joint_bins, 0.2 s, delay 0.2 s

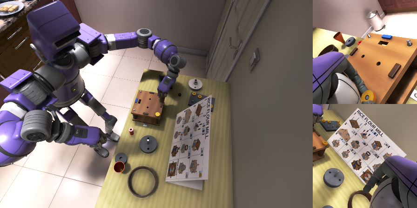R joints 137 69 -79 114 102 -77 12, 459 -215 1162, 0 0 -100, 80 61 0, 28, tips 15 17 124, 15 76 125, 6 44 74, -10 40 66. L joints 106 57 -76 82 119 -82 -73, 508 242 973, 0 0 -100, 12 99 0, 7, tips 20 -32 123, 15 -63 124, 7 -45 63, -10 -44 55. Torso joints 419. Base. Camera 772 -305 1786, -27 48 -83, 86 51 1

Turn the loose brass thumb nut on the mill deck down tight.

128 128 128 128 128 128 128 74 128 128 128 128 128 128 128 128 128 128 128 128 128 125 129 124 128 122 121 0 127 129 128 128 128 128 128 128 128 128 128 128 128 128 128 128
